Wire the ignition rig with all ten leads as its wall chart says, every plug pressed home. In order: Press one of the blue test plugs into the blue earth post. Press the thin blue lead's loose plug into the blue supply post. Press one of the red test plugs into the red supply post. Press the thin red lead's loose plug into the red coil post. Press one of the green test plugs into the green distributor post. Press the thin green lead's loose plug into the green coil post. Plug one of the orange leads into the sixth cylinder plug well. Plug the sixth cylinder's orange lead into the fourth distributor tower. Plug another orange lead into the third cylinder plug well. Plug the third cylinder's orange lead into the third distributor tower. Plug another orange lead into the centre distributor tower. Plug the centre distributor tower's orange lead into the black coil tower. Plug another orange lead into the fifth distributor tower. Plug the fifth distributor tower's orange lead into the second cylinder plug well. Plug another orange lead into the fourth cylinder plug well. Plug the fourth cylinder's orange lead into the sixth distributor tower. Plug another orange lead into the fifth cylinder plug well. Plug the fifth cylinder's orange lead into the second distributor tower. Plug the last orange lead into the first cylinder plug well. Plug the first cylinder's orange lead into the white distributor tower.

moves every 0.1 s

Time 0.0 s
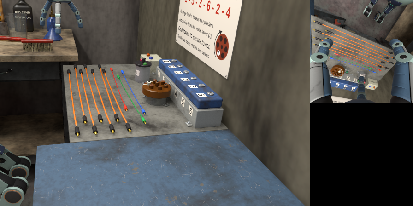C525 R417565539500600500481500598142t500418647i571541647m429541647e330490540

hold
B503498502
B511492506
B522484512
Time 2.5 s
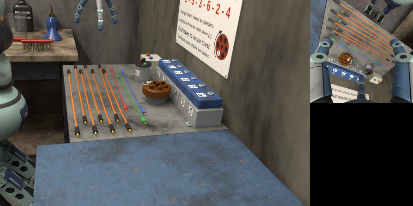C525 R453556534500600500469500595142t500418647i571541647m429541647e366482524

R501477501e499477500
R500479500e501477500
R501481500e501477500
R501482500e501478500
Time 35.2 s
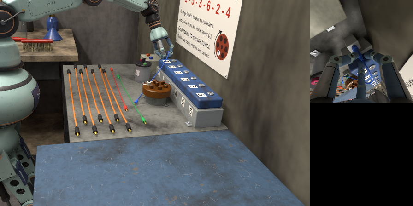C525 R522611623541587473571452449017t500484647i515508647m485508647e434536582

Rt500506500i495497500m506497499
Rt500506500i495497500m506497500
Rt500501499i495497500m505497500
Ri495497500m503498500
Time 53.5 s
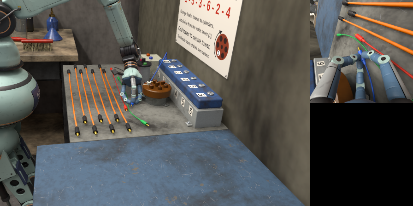C525 R489637537515563424488578562007t500490645i513502645m488502646e441522562

hold
hold
hold
hold
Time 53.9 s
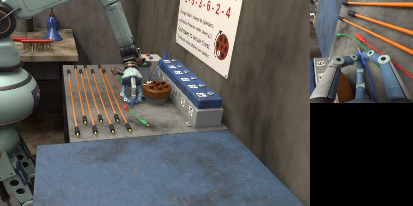C525 R489637537515563424488578562007t500490645i513502645m488502646e441522562

hold
hold
hold
R500500499
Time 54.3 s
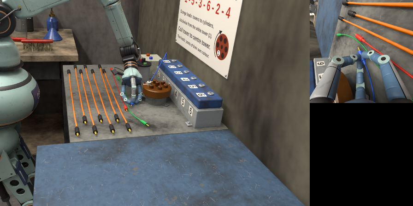C525 R489637537515563424488578562007t500490645i513502646m488502646e441522562

R500496499
R500486499
R500478500
R500483500
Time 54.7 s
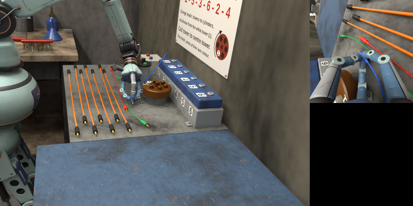C525 R488631537516563424487578561006t500493644i514501646m492508646e439518561

Rm506492495
Rt500501500
hold
hold
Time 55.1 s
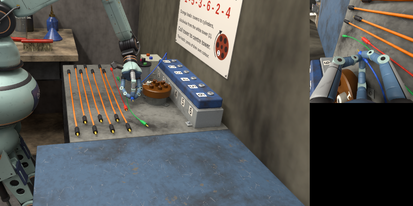C525 R488630537516563424487578561005t500494644i513501646m492507646e439516561

hold
Rm506494496
hold
R502499500i489501496
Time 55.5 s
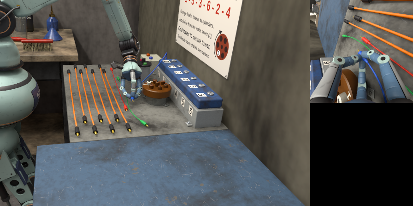C525 R488630537516563424487578561005t500494644i513501646m492507646e439516561

R502494500501502498500t500499500m505494496
R502487501502504496500i490501496
R502477502503505493500
R502470504504506491500t500501500i489501496m506493496
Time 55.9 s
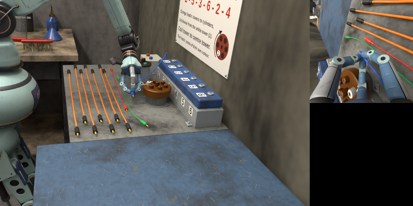C525 R488623538518564425495577564005t500493644i513500646m491507646e436511560

R502465507506508488500
R500465511507509486500t500501500i491502497m507496496
R498467516507509486500i491501497
R498471521507509486500m508497496
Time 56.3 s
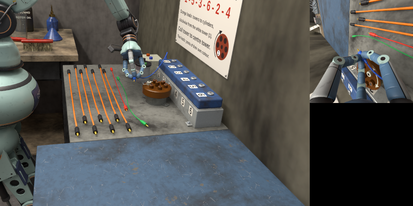C525 R488608543522567429519568571005t500493644i513501646m490506646e428499558

R499478526507508486500
R500484529507508485500
R500488532508509486500
R499491534509509487500
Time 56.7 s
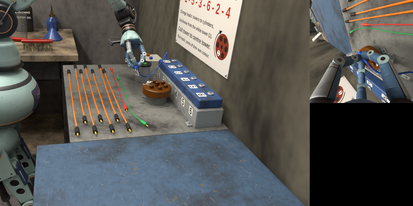C525 R489601557528569434542553574005t500493644i513501646m490506646e422495560

R499493534509509487500m508497496
R500494534509509488500
R500495535510510488500
R500496534510510488500
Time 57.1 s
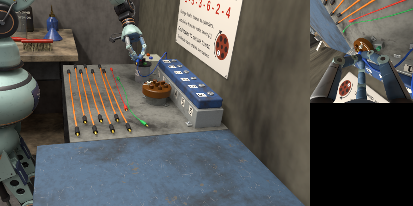C525 R489599572532572439561533572005t500493644i513501646m491507646e420496565

R499497534510510489500
R499498534510510489500
R500499534510510489500
R500499534510510490500
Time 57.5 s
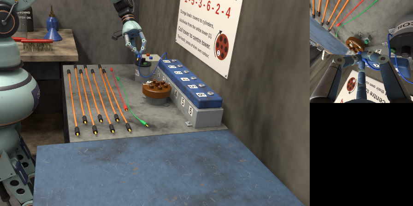C525 R489598587536575444576511564005t500493644i513501646m491507646e418498570

R499499535511510490500m507497496
R499500535511510489500
R500500534511511489500
R500500533511511490500i491500496m508497496
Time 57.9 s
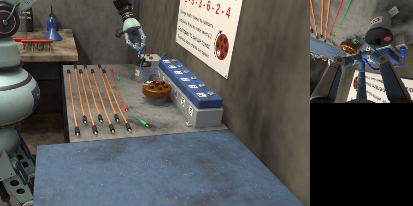C525 R489598603539577450586489551005t500493644i513501646m491507646e417502576

R499500534512510490500i490500496
R499500534511510491500t500501499m509496496
R500500534511510491500
R500501534512511491500m509496495
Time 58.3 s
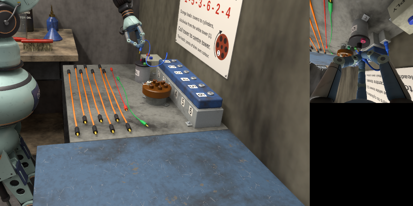C525 R489598618543579457589469533005t500493644i513501646m491507646e416507582

R499501534512511491500
R499501533512511491500
R500501532512511491500
R500501531512511492500
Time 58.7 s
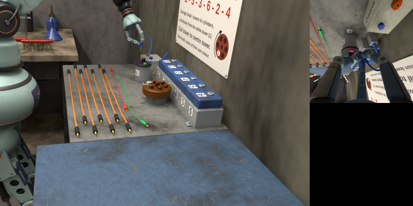C525 R489599633547580463588453510005t500493644i513500646m491507646e415514588

R500502530513511493500
R501502530513511493500m509497496
R504504526512511494500
R508506521512512494500
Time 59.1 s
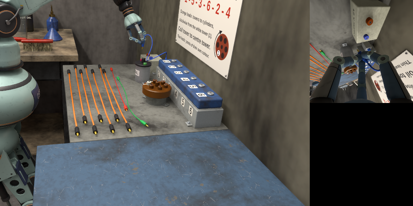C525 R490600645549582470582445485005t500493644i513501646m491507646e414522593

R513509514512513494500
R517511508511513494500
R519512501508511495500m509496495
R518511496506509497500
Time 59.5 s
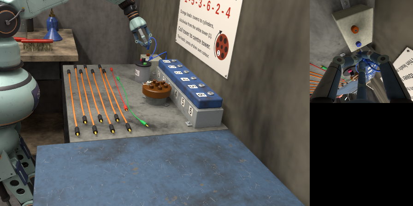C525 R496604648550582472574443465005t500493644i513501646m491507646e418531595

R514508495504506498500
R509505496502504499500
R504502498
hold
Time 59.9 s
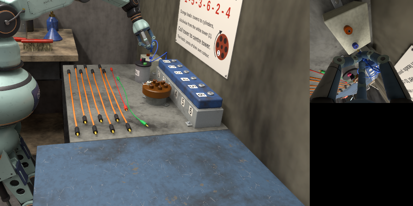C525 R501607646549582472570443457005t500493644i513500646m491507646e420535594

hold
hold
Ri489500496
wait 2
R501503501499500498500
